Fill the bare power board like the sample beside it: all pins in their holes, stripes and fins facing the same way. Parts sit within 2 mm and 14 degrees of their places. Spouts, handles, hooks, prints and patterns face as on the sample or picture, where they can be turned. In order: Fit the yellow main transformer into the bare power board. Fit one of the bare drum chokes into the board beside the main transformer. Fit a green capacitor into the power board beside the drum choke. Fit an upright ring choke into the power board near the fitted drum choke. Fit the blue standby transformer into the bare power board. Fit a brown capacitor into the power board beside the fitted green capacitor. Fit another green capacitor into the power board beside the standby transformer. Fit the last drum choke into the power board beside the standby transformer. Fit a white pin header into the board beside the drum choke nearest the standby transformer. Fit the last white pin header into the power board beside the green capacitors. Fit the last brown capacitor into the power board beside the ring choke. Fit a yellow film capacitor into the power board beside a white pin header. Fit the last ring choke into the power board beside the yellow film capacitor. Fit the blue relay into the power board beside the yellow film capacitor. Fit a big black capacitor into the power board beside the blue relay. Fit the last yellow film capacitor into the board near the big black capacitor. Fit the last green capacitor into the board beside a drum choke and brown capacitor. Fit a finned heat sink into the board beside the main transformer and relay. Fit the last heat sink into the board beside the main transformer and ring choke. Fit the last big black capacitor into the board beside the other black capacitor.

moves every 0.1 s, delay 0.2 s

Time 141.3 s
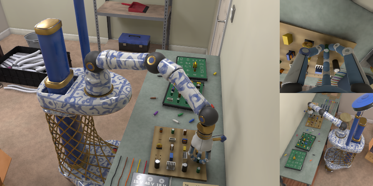C537 R567721429500600499462499408012t500486647i513508647m489507647e519636490

hold
hold
R500497500
R500494500
R500490500
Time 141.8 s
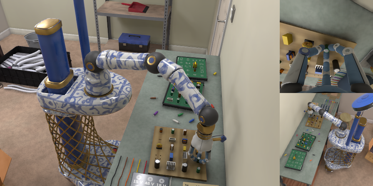C537 R567721429500600499462499408010t500487646i512507646m490506647e519636490

R500486500
R500479500
R500473503
R501473517500495500500
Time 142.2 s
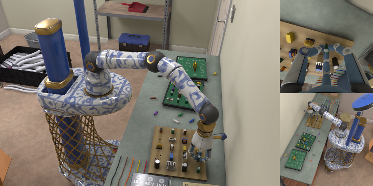C537 R567719428500600499462499408010t500487646i512507646m490506647e519634491

R503476534500490500500
R504484547500488500500
R504490553501487501500e501473542
R504495555501487501500e500478541
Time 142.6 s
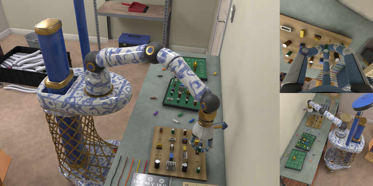C537 R568707435501600499468499405010t500487646i512507646m490506647e518624497

R505497556500487501500
R505497556500487500500
R505497555501487500500
R505498555501486501500
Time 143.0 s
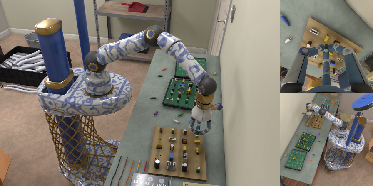C537 R570705458500600499487499401010t500487646i512507646m490506647e518614515

R505499555500486501500
R505499556500487500500
R504499555501487500500
R504499556501487500500e491493529
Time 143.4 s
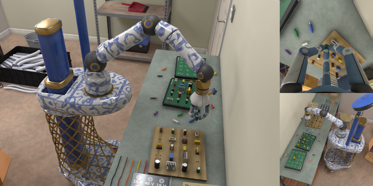C537 R572704478500600499504499400010t500487646i512507646m490506647e514607528

R505499555500487501500
R505498556500487501500
R505498555500487500500
R504499555501487500500
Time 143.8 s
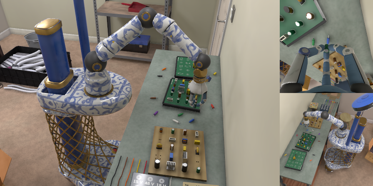C537 R574704502501600500523499403010t500487646i512507646m490506647e511603540

R505499555501487500500
R505499554500487500500
R505499555500487500500
R505498555501487500500
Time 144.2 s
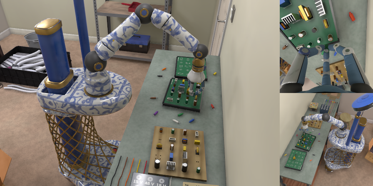C537 R576703528500600500543499410010t500487646i512507646m490506647e507602549

R505499555501486500500
R505499555500486500500e497509522
R505499556500487500500e498512523
R505499556500487500500
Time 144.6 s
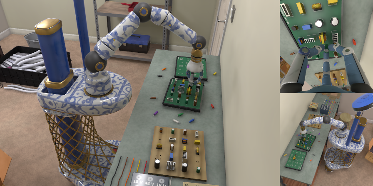C537 R578702551500600500560500420010t500487646i512507646m490506647e505604557

R505499555501487500500
R505500555501487500500
R505501555501487500500
R505504555500486499500
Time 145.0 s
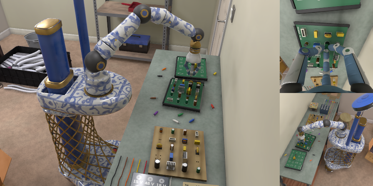C537 R580702574500600499574499433010t500487646i512507646m490506647e505609566

R504507551500487499500
R503514540501488500500
R502521527501490500500
R502523513
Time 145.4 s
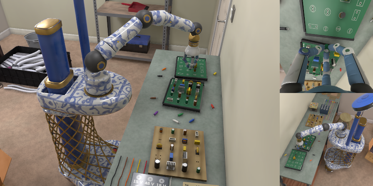C537 R582704597501600499586499448010t500487646i512507646m490506647e507619573

R501519504501498499500
R500513499
R500508499500500500500
R500504500
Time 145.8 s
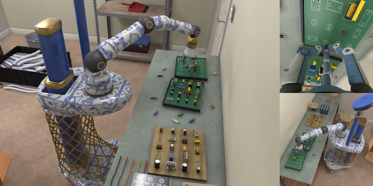C537 R583712604501600500590499456010t500487646i512507646m490506647e510628575

hold
hold
hold
hold
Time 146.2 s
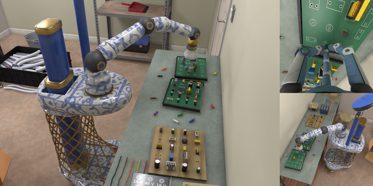C537 R583715604500600500590499456010t500487646i512507646m490506647e510629576

R499501500
R498502500
R498503500500499499500
R498504499
R498504499
R499504500
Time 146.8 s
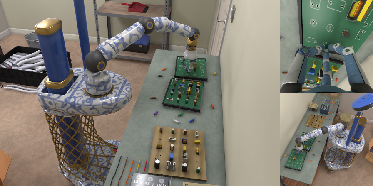C537 R583715604501600500590499457010t500487646i512507646m490506647e510628576

R499504500
R500504500
R500503500
R500503500
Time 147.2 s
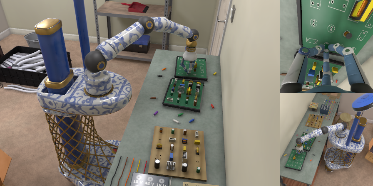C537 R582717604501600500590499457010t500487646i512507646m490506647e509628576

R499504500
R500504500
R500503499
R500502499
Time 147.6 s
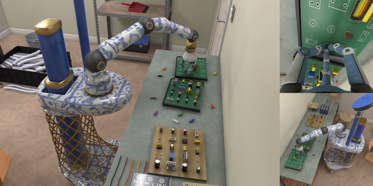C537 R582719604501600500590499457010t500487646i512507646m490506647e510629576

R500500500
hold
hold
hold
